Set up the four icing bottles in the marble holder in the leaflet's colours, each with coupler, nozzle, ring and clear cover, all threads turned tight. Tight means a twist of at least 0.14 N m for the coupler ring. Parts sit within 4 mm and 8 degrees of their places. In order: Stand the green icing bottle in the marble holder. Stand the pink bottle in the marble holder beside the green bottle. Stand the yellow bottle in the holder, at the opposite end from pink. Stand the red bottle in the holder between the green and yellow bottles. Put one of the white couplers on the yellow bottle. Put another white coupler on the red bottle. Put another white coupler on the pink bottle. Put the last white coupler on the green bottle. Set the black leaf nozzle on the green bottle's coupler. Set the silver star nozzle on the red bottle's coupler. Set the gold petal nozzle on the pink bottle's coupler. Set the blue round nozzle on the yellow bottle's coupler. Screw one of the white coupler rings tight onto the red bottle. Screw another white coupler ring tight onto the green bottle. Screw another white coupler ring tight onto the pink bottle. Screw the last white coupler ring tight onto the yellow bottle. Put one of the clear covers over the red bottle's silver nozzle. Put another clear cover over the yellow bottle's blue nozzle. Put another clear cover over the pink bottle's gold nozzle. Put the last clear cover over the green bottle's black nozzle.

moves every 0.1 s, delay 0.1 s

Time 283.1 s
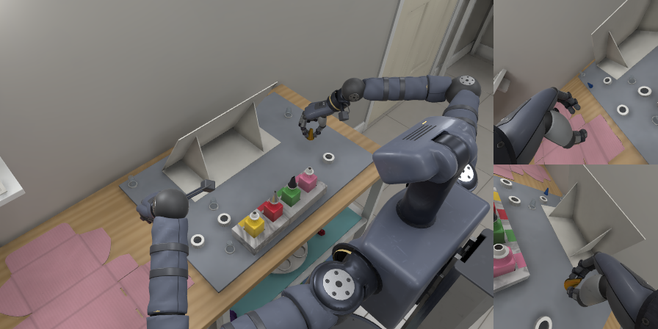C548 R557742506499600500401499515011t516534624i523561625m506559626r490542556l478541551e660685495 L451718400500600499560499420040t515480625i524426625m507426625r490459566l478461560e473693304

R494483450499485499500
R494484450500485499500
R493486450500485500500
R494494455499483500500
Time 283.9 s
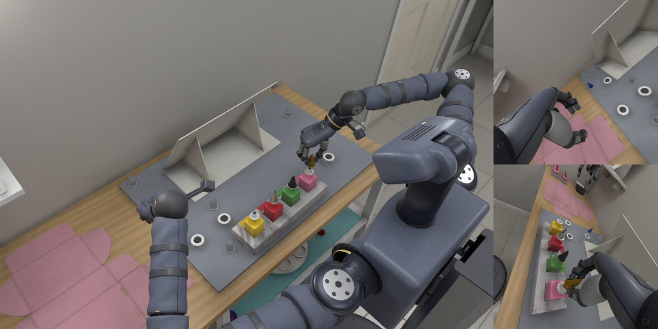C548 R553738473500600500404500473011t516534624i523561625m506559626r490542556l478541551e654681497 L451718400500600500560500420040t515480625i524426625m507426625r490459566l478461560e473693304

Rt499514495r500501500
hold
hold
R500504501500500501500
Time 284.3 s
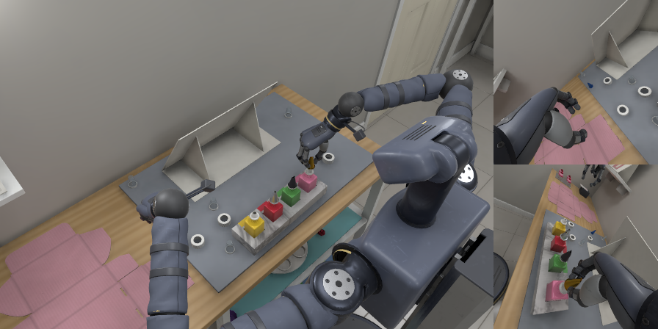C548 R553739473500600500405500470011t515534624i523561625m506560626r490543556l478541551e653682497 L451718400500600500560500420040t515480625i524426625m507426625r490459566l478461560e473693304

R500509502
R500512501500500501500
R500512501
R500511500
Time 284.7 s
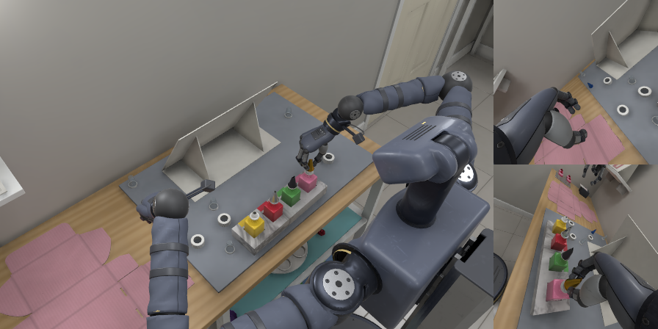C548 R553744474499600500405499470011t515534624i523561625m506560626r490543556l478541551e653684498 L451718400500600500560499420040t515480625i524426625m507426625r490459566l478461560e473693304

R500508500501500500500
R500505500
hold
hold
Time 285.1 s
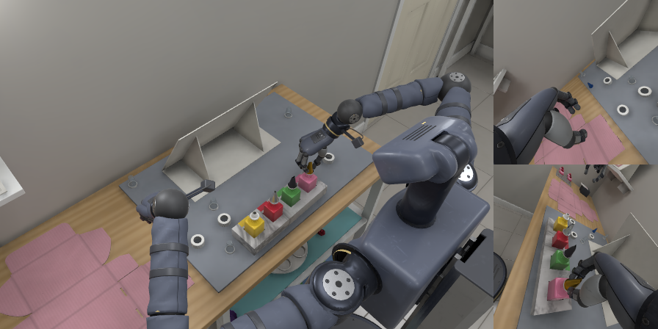C548 R553746474498600501405499470011t515533624i523561625m506559626r490543556l478541551e653685498 L451718400500600500560500420040t515480625i524426625m507426625r490459566l478461560e473693304

hold
Rt501507498i500496499m500496498 L498503504t500497499m500501500
Rt500501500i500499500m500499500 L495506510t500493499i500502500m500503499r500500499l501500499
Rt500499500i500502500m500502500 L491512519500501500500t500498500i500500501m500501500r500501500l501500500
R500500500t500498500i500503500m500503500 L487517527t500495500i500503500m500503500r500500499l500500499
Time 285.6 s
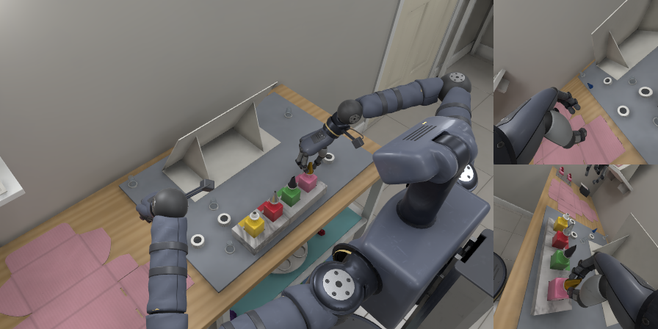C548 R553746474498600501405499470013t515532624i524561625m506560626r490543556l478541551e653685498 L450719402500600500560500420036t515477624i524426625m507427625r490459565l478461559e472693305

R500495500t500497500i500504500m500504500 L483521533500501500500t500501501m500501501r500500501l500500501
R500488500t500492500i500507500m500509500r500499502l500499501 L481524537t500496499i500503499m500502499l501500500
R500477500t500489500i500510500m500512500r500500504l501497503 L481525538500501501500t500502500i500501500m499500500l500500501
R501469501500503500500r500499503l501498505e504487496 L481524538501502501500m499500500
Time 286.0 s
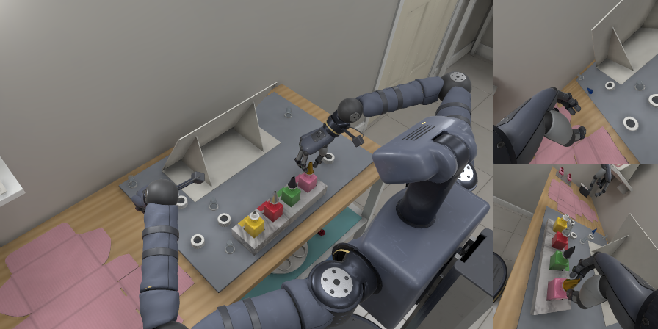C548 R553742474499600500405499470026t514526625i524568625m506568626r490542557l478541552e653684497 L442729418501600499558499419029t515474624i524429625m506430625r490460566l479461559e465695322

R504471506499512500500r500498506 L480524538m500500501e492506535
R509476513499521500500m500501499 L481525538e494505537
R515480523500524500500r500499505l500500502 L481524538501501501500e496507539
R521483532500523500500r500500502 L481525538e498509540
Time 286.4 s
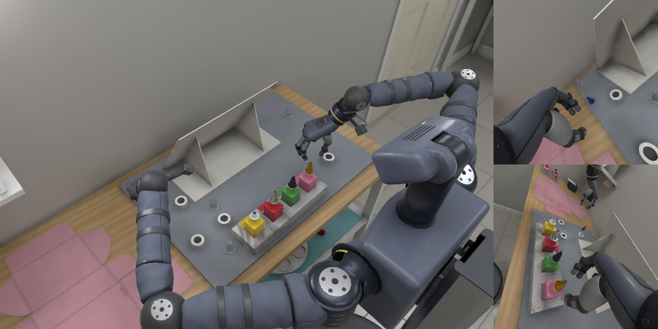C548 R555731477499600500401499487039t514520624i524574625m506574626r490540563l479539556e658680495 L434739433501600499557499418032t515476624i524429625m506429626r490460566l478461560e463697334

R523486536500520499500r500500502l500500502 L481526538500501501500
R523488537500518499500 L482528536500501501500
R523489537500519500500l501500502 L484529530501501501500
R523490537500521500500 L488527522501501501500
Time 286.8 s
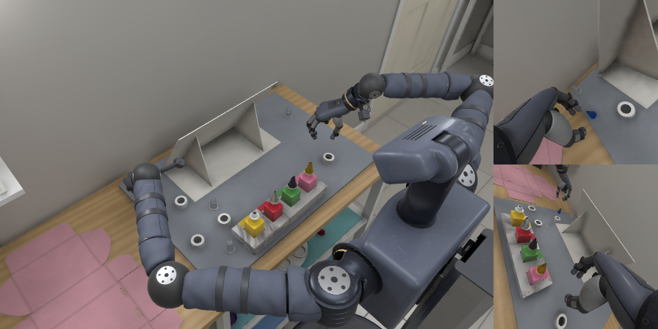C548 R564725492499600500402499518039t514519624i524574625m506574625r490540566l478539558e668682491 L426750449501600499555499417032t515477624i524429625m506430626r490460566l478461560e463701352

R524490536500522499500 L493520513
R523490535500522499500 L497513505
R521491533500521499500 L499507501
R519492529500518499500
